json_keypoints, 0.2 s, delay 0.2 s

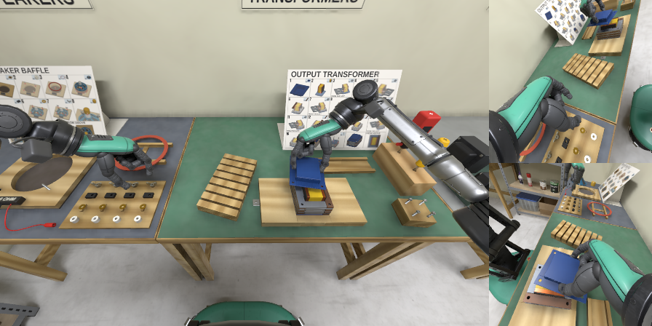R 463 -178 136, -43 7 -90, 19 98 -2, 40, tips 15 8 124, 15 82 125, 6 45 63, -10 42 56, -22 42 51. L 402 264 165, -12 -12 -99, -71 70 1, 26, tips 15 -18 125, 15 -75 126, 6 -43 74, -10 -40 66, -22 -39 60. Base. Head 0 42. Camera 120 0 517, 68 0 -73, 0 -100 0
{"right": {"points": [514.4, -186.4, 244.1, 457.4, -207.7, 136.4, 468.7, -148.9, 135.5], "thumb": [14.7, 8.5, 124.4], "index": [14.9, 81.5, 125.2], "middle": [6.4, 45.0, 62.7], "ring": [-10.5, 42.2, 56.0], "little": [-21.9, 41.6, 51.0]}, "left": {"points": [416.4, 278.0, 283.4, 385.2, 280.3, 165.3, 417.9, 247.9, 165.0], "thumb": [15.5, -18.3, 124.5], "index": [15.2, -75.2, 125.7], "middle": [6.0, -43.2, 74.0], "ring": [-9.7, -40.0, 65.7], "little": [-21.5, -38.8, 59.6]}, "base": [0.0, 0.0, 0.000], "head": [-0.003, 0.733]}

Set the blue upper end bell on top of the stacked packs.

{"right": {"points": [482.0, -198.8, 220.7, 431.8, -220.8, 111.7, 432.5, -176.3, 111.5], "thumb": [15.9, 23.7, 123.3], "index": [16.1, 67.9, 123.9], "middle": [6.4, 45.0, 62.6], "ring": [-10.7, 42.4, 55.6], "little": [-21.3, 40.9, 51.2]}, "left": {"points": [416.3, 278.0, 283.7, 385.2, 280.3, 165.6, 417.8, 248.1, 165.3], "thumb": [15.4, -18.5, 124.5], "index": [15.1, -74.9, 125.7], "middle": [5.8, -43.0, 73.9], "little": [-21.4, -38.8, 59.6]}, "base": [0.1, 0.1, 0.000]}
